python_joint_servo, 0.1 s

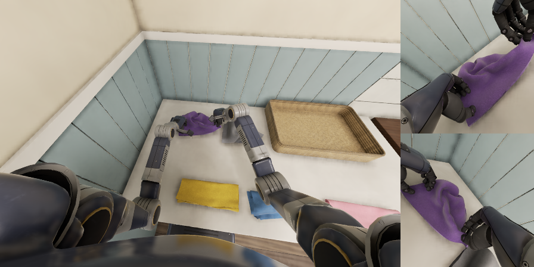R joints 0 37 -26 70 18 -65 -1, 600 -17 63, 0 4 -100, 89 45 2, 1, tips 14 37 125, 22 53 125, 4 52 126, -13 47 122, -28 49 109. L joints -6 11 6 87 4 -47 -4, 572 175 23, 24 -5 -97, -97 4 -24, 31, tips 15 -24 124, 21 -70 125, 4 -71 126, -12 -71 122, -28 -73 109. Torso joints 611. Base. Head 8 55. Camera 105 10 662, 57 8 -82, 14 -99 0
right.servo_j([-0.003, 0.641, -0.457, 1.221, 0.321, -1.135, -0.021])
right.gripper.move(0.001)
right.move_thumb(0.014, 0.037, 0.125)
right.move_index(0.022, 0.053, 0.125)
right.move_middle(0.004, 0.052, 0.126)
right.move_ring(-0.013, 0.047, 0.122)
right.move_little(-0.028, 0.049, 0.109)
left.servo_j([-0.105, 0.188, 0.107, 1.527, 0.073, -0.822, -0.064])
left.gripper.move(0.031)
left.move_thumb(0.015, -0.024, 0.124)
left.move_index(0.021, -0.070, 0.125)
left.move_middle(0.004, -0.071, 0.126)
left.move_ring(-0.012, -0.071, 0.122)
left.move_little(-0.028, -0.073, 0.109)
torso.move(0.611)
base.move(0.000, 0.000, 0.000)
head.move(0.139, 0.958)

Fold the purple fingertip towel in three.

right.servo_j([-0.005, 0.591, -0.459, 1.301, 0.244, -1.167, 0.074])
right.gripper.move(0.000)
right.move_thumb(0.016, 0.051, 0.120)
right.move_index(0.021, 0.045, 0.122)
right.move_middle(0.005, 0.047, 0.123)
left.servo_j([-0.104, 0.160, 0.108, 1.553, 0.078, -0.823, -0.066])
left.gripper.move(0.036)
left.move_thumb(0.015, -0.020, 0.125)
left.move_ring(-0.012, -0.070, 0.122)
head.move(0.139, 0.957)
